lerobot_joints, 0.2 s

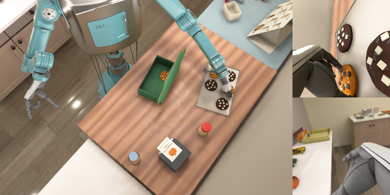R joints 22 40 0 137 3 -112 105, 451 -406 1256, 74 7 -67, 9 -100 0, 72, tips 15 -12 123, 15 105 124, 6 44 75. L joints 35 36 -19 44 28 -30 -25, 562 554 914, 10 49 -86, -98 18 -2, 47, tips 13 -3 124, 15 -86 125, 6 -44 74. Torso joints 475. Base. Camera 928 -79 2250, -35 11 -93, 35 93 -2
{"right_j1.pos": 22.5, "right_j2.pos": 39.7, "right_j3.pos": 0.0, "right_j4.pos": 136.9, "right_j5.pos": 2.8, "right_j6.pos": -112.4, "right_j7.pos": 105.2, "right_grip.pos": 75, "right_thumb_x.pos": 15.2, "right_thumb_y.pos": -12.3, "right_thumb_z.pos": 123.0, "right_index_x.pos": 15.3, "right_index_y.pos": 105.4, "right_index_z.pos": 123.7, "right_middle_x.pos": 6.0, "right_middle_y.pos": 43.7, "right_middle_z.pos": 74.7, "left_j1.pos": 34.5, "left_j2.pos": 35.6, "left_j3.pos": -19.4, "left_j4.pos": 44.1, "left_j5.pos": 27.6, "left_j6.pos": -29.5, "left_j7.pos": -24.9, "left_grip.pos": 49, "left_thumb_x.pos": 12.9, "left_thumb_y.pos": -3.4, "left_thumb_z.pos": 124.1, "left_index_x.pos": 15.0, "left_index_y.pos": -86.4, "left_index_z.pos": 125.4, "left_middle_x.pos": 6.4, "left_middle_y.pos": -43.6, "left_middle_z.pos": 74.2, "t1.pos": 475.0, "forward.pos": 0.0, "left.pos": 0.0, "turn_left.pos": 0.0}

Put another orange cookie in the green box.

{"right_j1.pos": 22.7, "right_j2.pos": 39.7, "right_j3.pos": -0.2, "right_j4.pos": 136.8, "right_j5.pos": 2.8, "right_j6.pos": -112.5, "right_j7.pos": 105.2, "right_grip.pos": 75, "right_thumb_x.pos": 15.0, "right_thumb_y.pos": -12.0, "right_thumb_z.pos": 123.1, "right_index_x.pos": 15.1, "right_index_y.pos": 105.7, "right_index_z.pos": 124.2, "right_middle_x.pos": 6.0, "right_middle_y.pos": 43.1, "right_middle_z.pos": 74.1, "left_j1.pos": 34.3, "left_j2.pos": 35.6, "left_j3.pos": -19.4, "left_j4.pos": 43.9, "left_j5.pos": 28.0, "left_j6.pos": -29.1, "left_j7.pos": -25.1, "left_grip.pos": 32, "left_thumb_x.pos": 15.0, "left_thumb_y.pos": -8.9, "left_thumb_z.pos": 124.1, "left_index_x.pos": 15.0, "left_index_y.pos": -81.4, "left_index_z.pos": 125.4, "left_middle_x.pos": 6.4, "left_middle_y.pos": -43.7, "left_middle_z.pos": 74.3, "t1.pos": 474.8, "forward.pos": 0.0, "left.pos": 0.0, "turn_left.pos": 0.0}
